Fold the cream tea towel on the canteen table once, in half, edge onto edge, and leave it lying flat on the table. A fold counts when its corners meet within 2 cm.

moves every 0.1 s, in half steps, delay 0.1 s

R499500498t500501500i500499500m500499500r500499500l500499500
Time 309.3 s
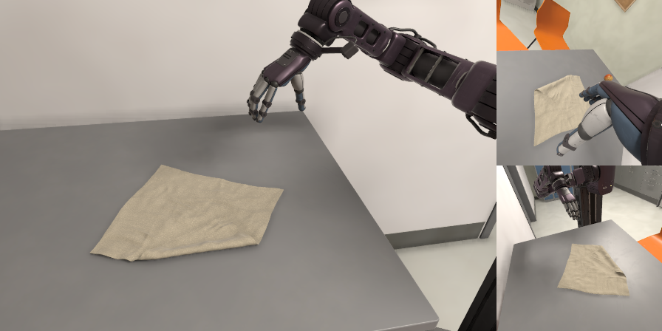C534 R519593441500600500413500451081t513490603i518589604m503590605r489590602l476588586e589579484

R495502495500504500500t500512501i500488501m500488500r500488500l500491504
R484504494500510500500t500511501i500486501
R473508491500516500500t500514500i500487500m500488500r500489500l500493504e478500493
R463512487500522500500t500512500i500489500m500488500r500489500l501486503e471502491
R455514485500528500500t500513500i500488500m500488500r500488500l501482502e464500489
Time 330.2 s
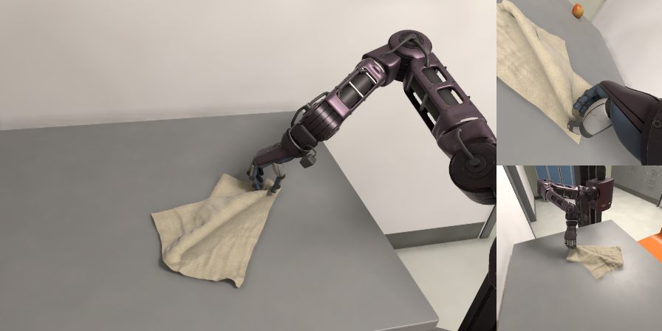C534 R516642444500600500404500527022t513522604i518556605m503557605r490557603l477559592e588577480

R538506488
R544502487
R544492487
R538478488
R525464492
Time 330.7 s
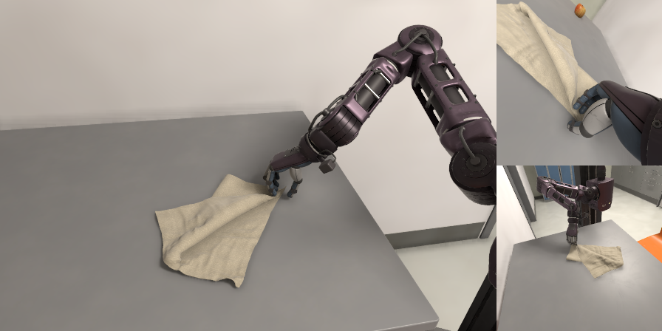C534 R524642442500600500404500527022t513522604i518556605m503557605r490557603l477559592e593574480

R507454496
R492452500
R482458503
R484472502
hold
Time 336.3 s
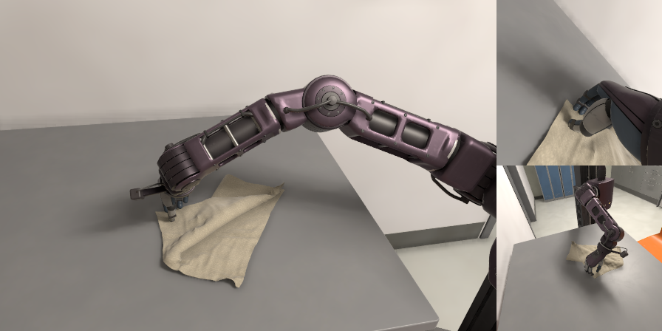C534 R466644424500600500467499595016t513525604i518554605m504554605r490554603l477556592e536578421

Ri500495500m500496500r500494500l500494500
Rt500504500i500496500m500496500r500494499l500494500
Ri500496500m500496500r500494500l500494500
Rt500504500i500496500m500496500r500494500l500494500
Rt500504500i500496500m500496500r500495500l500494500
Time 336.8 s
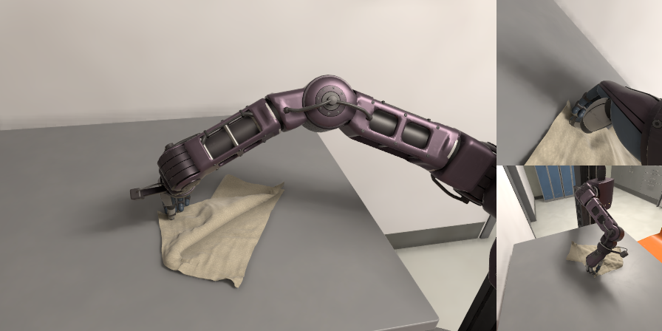C534 R466644424500600500467500595004t513530604i518546605m504547605r489544602l477546592e536578421

Rt500504500i500496500m500496500r500495500l500495499
Rt500504500i500496500m500496500
Rt500505500i500495499m500496500
Rt500506500i500495499m500496501
Rt500502499i500499499m500495500
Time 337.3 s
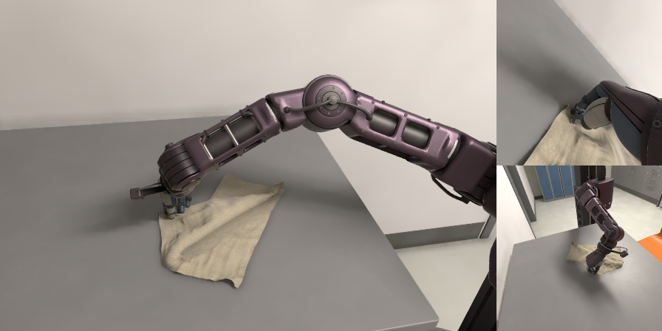C534 R466644424500600500467500595000t513532605i518543606m504542605r489538603l476540591e536578421

Rt501509497i499494498m500498499
Rt501516495i499491497m500496498
Rt502521492i499489495m500496497
Ri499490496
R502504499
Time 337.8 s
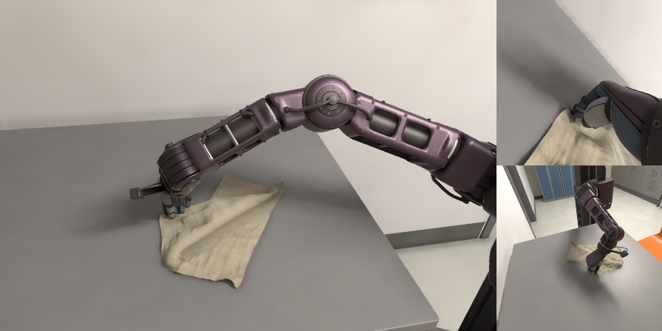C534 R466644424500600500467500594000t512534605i520541605m503541605r489538603l476540591e536578421

R502496499t502519493
R504484499500498500500
R507468496500496500500
R512456489500490500500
R516456481500482500500
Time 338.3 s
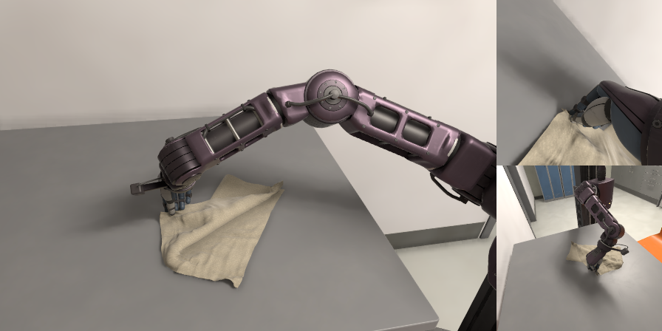C534 R466640423500600500466500594000t512534605i519541605m503541605r489538603l476540591e537576422

R521460478500476500500
R526464475500476500500
R526470473500478500500
R524476473500480500500
R518484481500486500500
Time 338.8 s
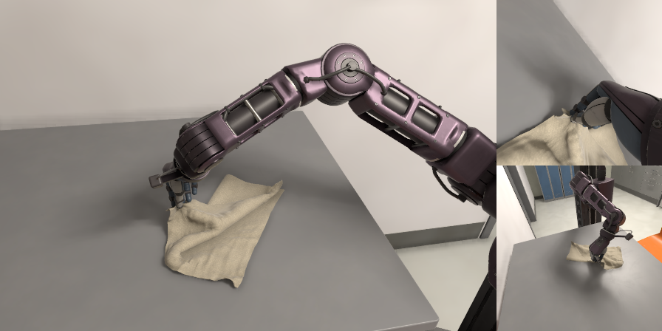C534 R471632418500600500450500587000t512535605i519541605m503541605r489538603l476540591e542567427

R510492491499492498500
R503498497
hold
hold
R512490489501494502500
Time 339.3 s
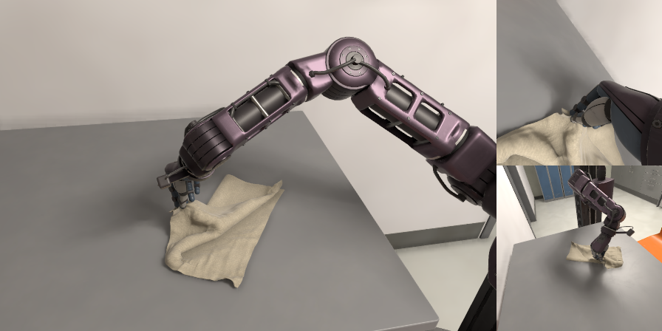C534 R473630416501600500444501583000t512535605i519541605m503541605r489538603l476540591e543565428

R523480476501484502500
R534470464499476502500
R538470457498472501500
R542474454500468500500
R545482449500466500500
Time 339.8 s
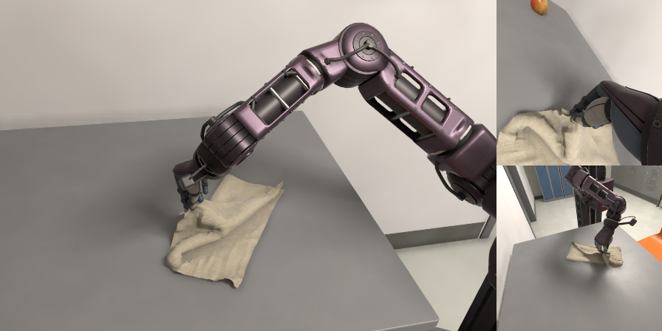C534 R478625410500600500433500574000t512535605i519541605m503541605r489538603l476540591e547560431

R547492449500466500500
R545504451500468500500
R542516454500468500500e503504518
R540526455500468500500e495516522
R536538457500470500500e491518515
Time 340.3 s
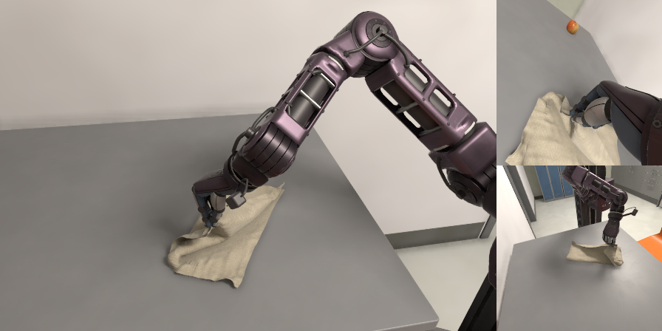C534 R490625396499600500413499549000t512535605i519541605m503541605r489538603l476540591e551556434

R534544462500474500500
R527544470499478498500e487522507
R519536478498482499500e485530514
R512522489e489524513
hold
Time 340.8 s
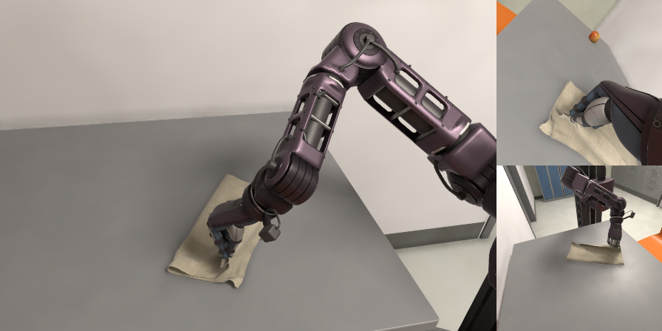C534 R496635389500600499405500531000t512535605i519541605m503541605r489538603l476540591e548562436

hold
R502500499
hold
R501506498
R504516493502498499500
R506522490
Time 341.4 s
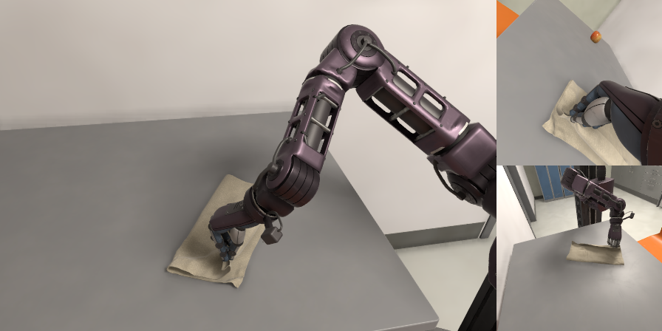C534 R497636389500600499405500531000t512535605i519541605m503541605r489538603l476540591e548563437

R506522492
R505516495
hold
hold
hold
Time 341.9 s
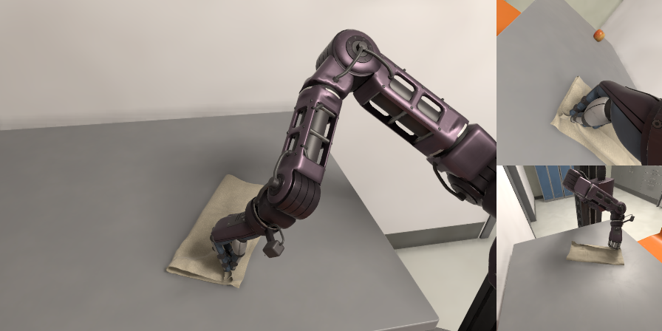C534 R498641387500600500405500530000t512535605i519541605m503541605r489538603l476540591e546564434

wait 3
Rt502513495i498495498m501498499r500503500l500503501
Rt501500498i499505500m501507500r499511500l499509501
Rt501489499i500514501m501512500r499514500l500516501
Rt501487500i500516501m500512500r500514500l500513500
Rt501488500i499513499m500510500r501510500
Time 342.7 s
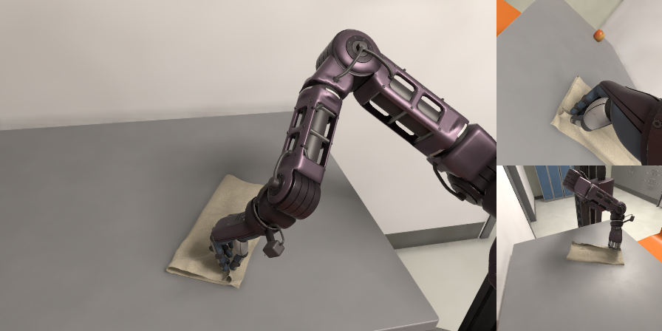C534 R498641387500600500405500530006t512530604i519548607m504550605r489549602l476551592e546564434

Rt500494500i499506499m500505500l501505499
Rt500498500
hold
R504502499l500501500
R508506498
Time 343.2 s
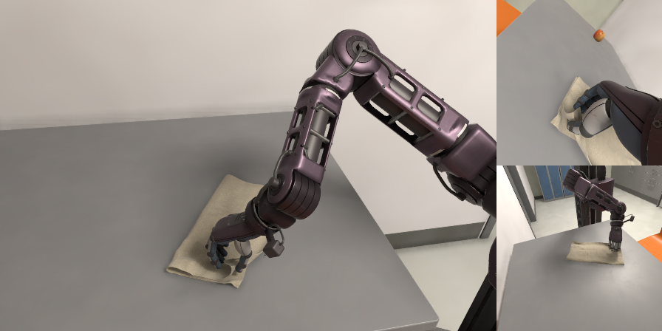C534 R498641387500600500405500530023t513521605i518557605m504557605r490557602l477558591e546564434

R517508494502500501500
R527508491
R538506486
R546504486
R546492486
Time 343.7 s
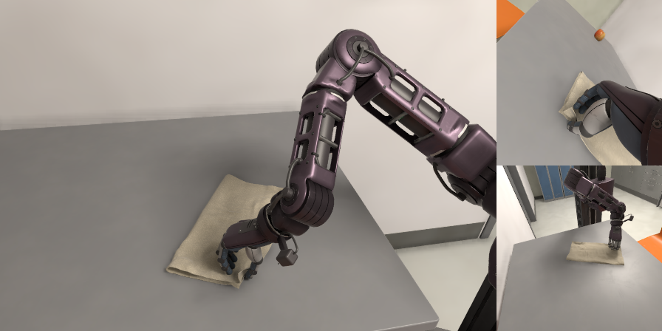C534 R503643385500600501405499530023t513521605i518557605m504557605r490557602l477559592e546564433

R542478487
R527464491
R511454495
R494452500
R485456504
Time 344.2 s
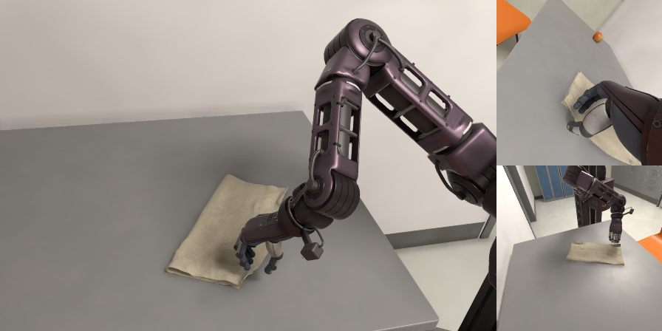C534 R510635383499600501405499530023t513521605i518557605m504557605r490557602l477559592e549559433

R486472504
R494486502
hold
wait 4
R499500498
hold
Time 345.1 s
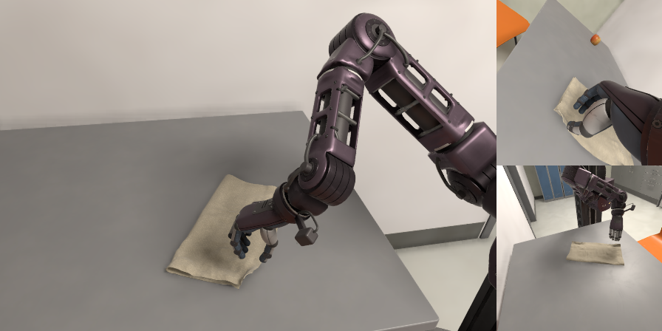C534 R508630384500600501405499530023t513521605i518557605m504557605r490557602l477559592e551557435

hold
hold
R501498520500498500500
R501498545
R502496572498496501500e530516575
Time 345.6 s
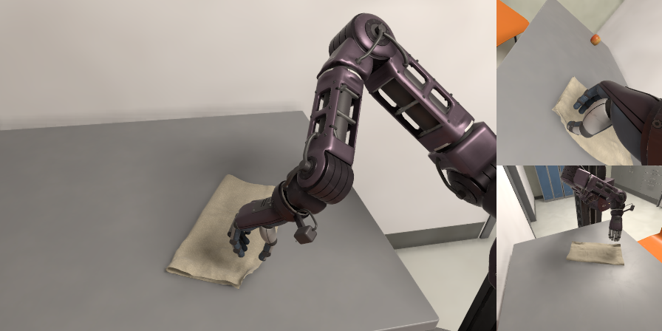C534 R507630386500600501404500529023t513521605i518557605m504557605r490557602l477559592e551558436

R502496588500494500500e543516586
R503496600500494500500e552528598
R503496607500494500500e562530597
R503496609500494500500e568538594
R503498609502492499500e572544587
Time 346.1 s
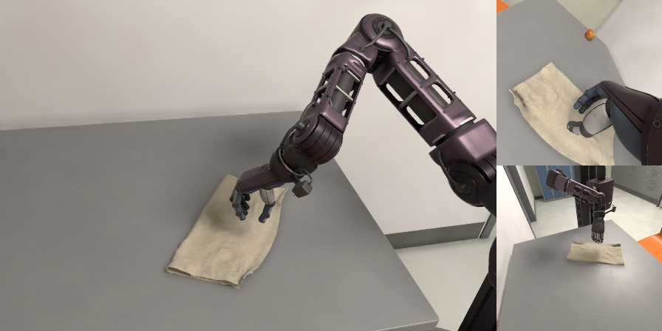C534 R507630410500600499403500525023t513521605i518557605m504557605r490557602l477559592e562564458

R506502610502492499500e577536573
R508502610502492499500e581510549
R508502611502494499500e583490532
R508504611502494499500e576482522
R510506611502492499500
